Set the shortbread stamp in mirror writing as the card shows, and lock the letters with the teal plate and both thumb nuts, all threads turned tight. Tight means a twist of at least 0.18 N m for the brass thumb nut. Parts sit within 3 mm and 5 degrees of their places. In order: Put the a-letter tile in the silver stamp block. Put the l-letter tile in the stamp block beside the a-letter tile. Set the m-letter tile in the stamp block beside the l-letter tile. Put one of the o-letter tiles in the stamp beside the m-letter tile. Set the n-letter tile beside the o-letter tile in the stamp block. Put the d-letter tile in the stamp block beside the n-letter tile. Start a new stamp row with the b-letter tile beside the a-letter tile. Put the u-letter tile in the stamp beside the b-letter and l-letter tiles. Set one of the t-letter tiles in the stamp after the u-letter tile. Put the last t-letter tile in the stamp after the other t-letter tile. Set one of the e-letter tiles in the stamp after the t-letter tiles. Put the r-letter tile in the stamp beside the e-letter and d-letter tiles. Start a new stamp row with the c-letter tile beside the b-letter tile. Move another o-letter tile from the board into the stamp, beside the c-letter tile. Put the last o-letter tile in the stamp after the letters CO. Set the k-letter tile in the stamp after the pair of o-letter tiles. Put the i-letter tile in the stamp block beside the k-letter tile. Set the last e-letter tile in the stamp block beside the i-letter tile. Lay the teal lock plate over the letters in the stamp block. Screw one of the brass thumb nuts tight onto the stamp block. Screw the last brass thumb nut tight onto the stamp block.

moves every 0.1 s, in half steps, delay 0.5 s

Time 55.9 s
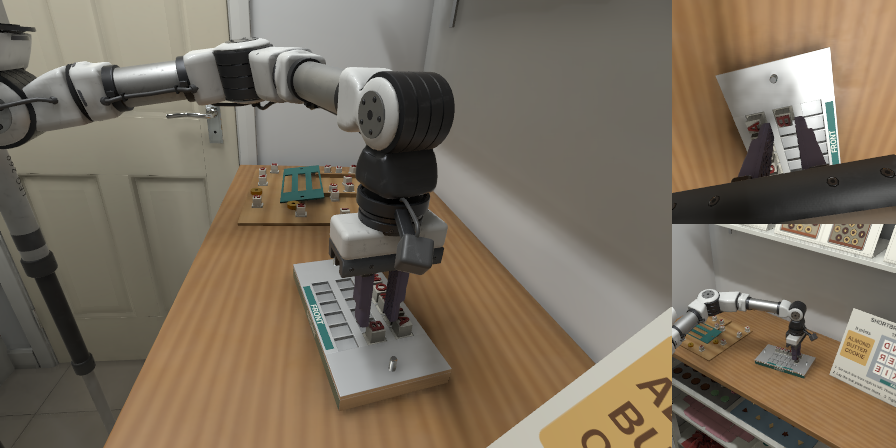C527 R518573327500600501405500469026e467513400

R493498630500468500500
R493500630500468503500
R492500632501466501500
R492502632500466500500
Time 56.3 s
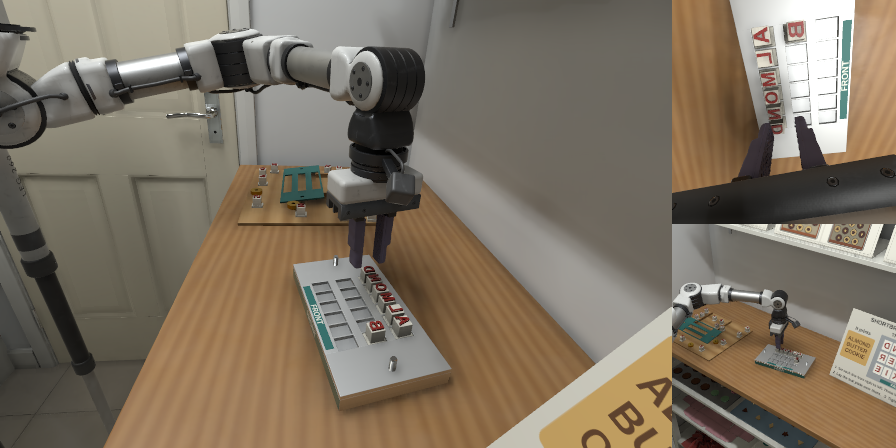C527 R516570352500600501409501458026e460510419

R492500632500468500500
R493500630500468500500
R493500630500466500500
R494500632500466500500
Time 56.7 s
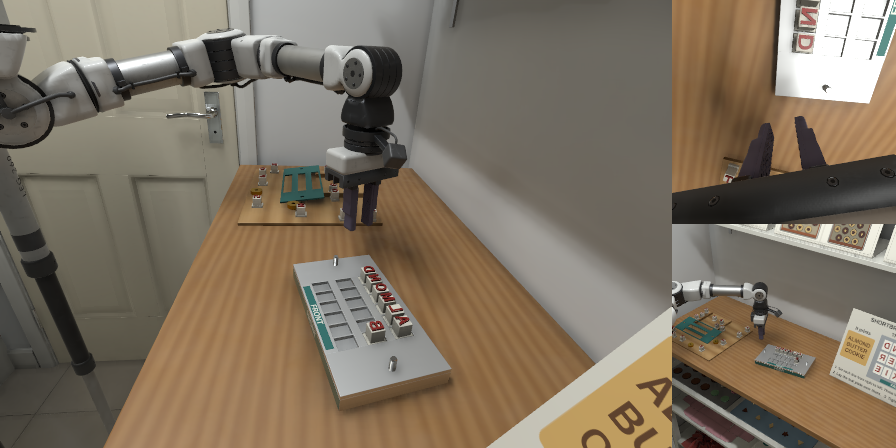C527 R515570379500600501421500439026e448509436

R493500633500468500500
R492500632500468500500
R492502632500468500500
R493502630500466500500
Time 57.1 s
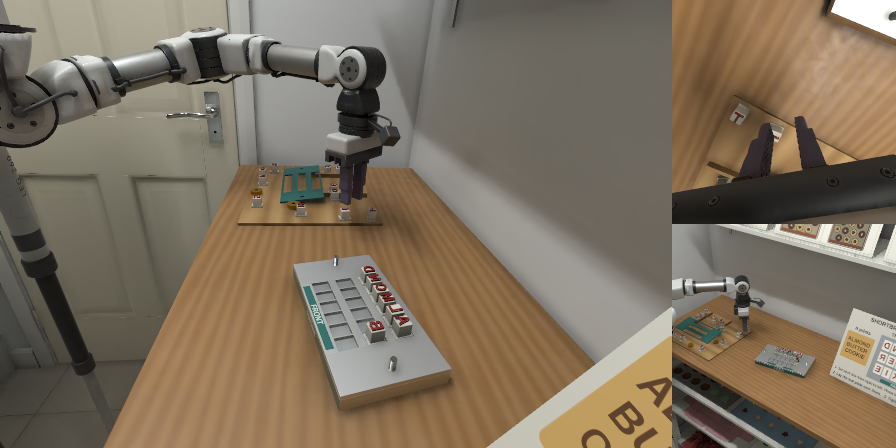C527 R513570405500600500437500422026e436509449

R493502630500466500500
R493504630501468499500
R493506630501470499500
R494512623501472501500
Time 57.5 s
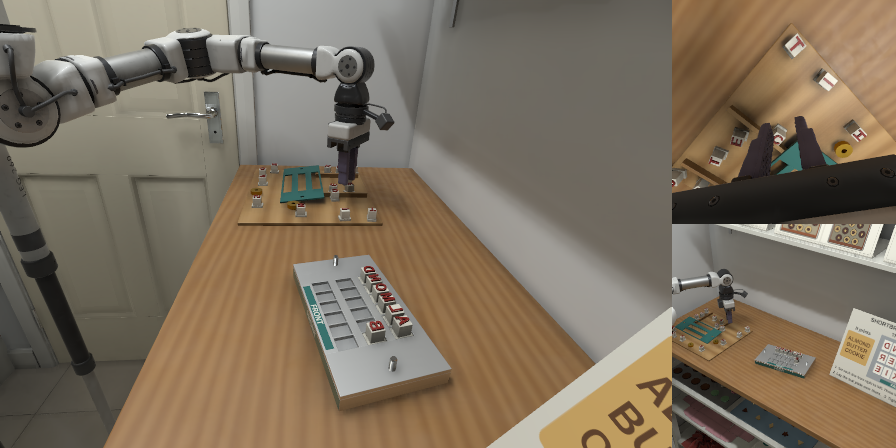C527 R511570432500600500457500410026e425510456

R494516609501476501500
R496520584500484500500
R496520560501490499500
R498516534
